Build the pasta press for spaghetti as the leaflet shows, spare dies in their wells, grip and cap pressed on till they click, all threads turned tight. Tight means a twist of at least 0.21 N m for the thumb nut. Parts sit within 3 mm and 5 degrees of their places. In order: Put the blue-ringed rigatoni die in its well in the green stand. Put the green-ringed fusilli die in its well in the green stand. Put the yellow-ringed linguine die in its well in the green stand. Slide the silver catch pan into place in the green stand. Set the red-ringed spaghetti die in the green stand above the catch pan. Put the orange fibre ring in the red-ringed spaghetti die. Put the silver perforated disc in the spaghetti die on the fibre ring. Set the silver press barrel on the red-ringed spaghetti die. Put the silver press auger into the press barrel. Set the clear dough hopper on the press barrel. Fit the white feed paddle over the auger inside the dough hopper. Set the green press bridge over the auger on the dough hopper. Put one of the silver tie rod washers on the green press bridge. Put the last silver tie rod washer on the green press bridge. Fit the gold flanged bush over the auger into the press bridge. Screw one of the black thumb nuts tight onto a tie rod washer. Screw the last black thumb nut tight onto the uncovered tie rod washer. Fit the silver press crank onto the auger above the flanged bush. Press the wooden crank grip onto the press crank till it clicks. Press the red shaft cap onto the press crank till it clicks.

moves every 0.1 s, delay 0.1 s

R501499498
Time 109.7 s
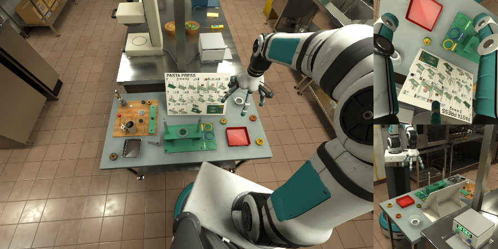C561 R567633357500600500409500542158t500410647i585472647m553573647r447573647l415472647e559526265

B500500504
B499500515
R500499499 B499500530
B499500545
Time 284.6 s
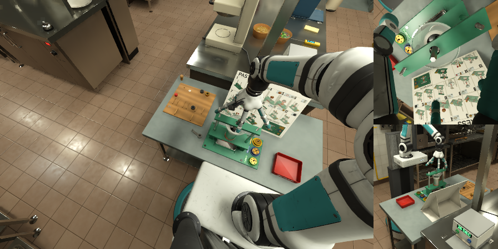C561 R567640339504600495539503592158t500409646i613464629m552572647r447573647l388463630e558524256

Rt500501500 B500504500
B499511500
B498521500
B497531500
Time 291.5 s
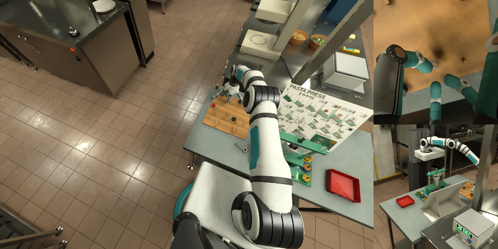C561 R579711416500600500522500597026t500479633i612464630m513517632r488517632l388463630e568600326

R502514498
R501510499
R500508498
R500505499
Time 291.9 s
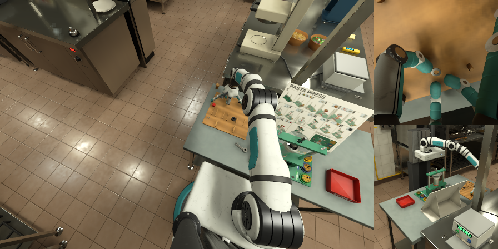C561 R579717416500600500522500597026t500479633i612464630m513517632r488517632l388463630e568605327

R500501499
Rr500501500
Rt500499500
hold
Rt500501501m499499501r501499501
Rt500504501m497497501r502497501
hold
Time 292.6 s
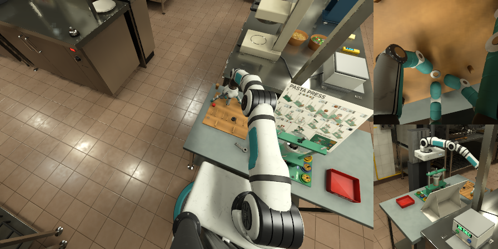C561 R579717416500600500522500597024t500480632i612464630m512516632r488516632l388463630e568605327

Rt500505500m497496500r503496500
Rt500505500m497496500r503496500
Rt500505500m497496500r503496500
Rt500505500m497496500r503496500
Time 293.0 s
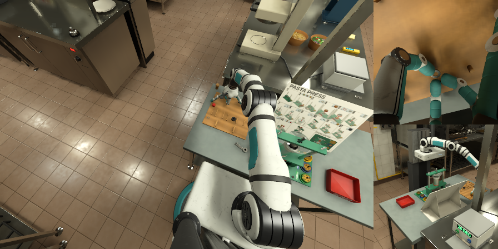C561 R579717416500600500522500597014t500485632i612464630m509512632r491512632l388463630e568605327

Rt500505500m497496500r503496500
Rt500501499i501499499m499499499r501499499
Rt500503497i499500501m498498497r502498497l502501502
Rt500503496i495501504m498497496r502497496l505502504
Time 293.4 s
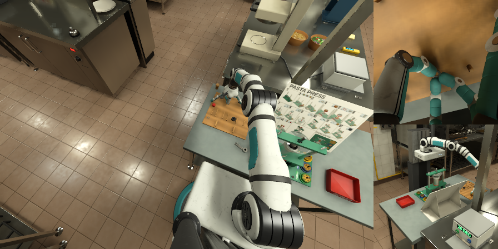C561 R579716416500600500522500597009t500488633i612464630m508510633r492511633l388463630e568605327

R500498498i493502506l507502506
R500494498i493502506l506502505
R500490498i494502505m498498498r502498498l506502505
R501487498l506502505
